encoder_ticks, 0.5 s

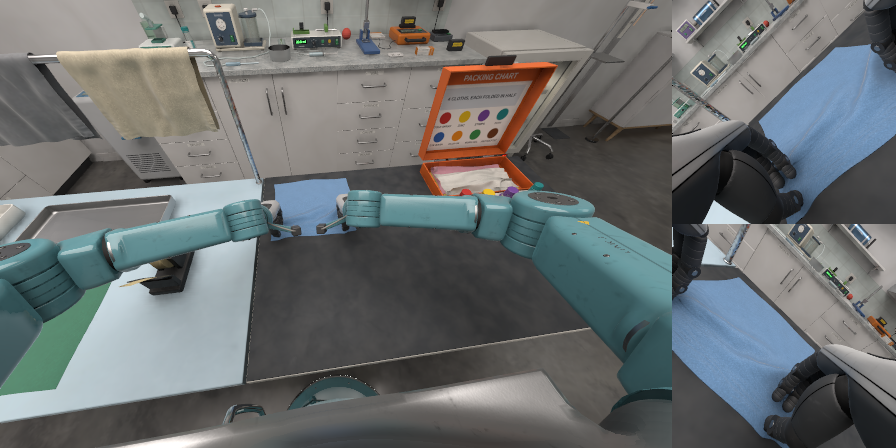R joints 72 28 -88 100 24 -74 81, 547 -88 15, 6 0 -100, 100 -1 6, 17, tips 16 33 123, 22 65 126, 3 65 126. L joints 73 30 -90 100 25 -71 81, 551 100 14, 6 -1 -100, -100 1 -6, 15, tips 15 -34 122, 22 -64 125, 3 -64 125. Torso joints 275. Base. Head -8 52. Camera 155 -10 522, 61 -9 -79, -14 -99 0
2863,2369,1048,3183,2324,1206,2972,17,16,33,123,22,65,126,3,65,126,2881,2393,1025,3185,2337,1241,2973,15,15,-34,122,22,-64,125,3,-64,125,275,0,0,2048,1958,2639

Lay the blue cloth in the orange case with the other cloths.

2859,2369,1045,3181,2320,1209,2974,54,15,6,123,21,75,125,4,75,125,2877,2392,1022,3182,2335,1243,2975,54,15,-12,124,21,-76,125,4,-78,125,274,0,0,2048,1957,2639
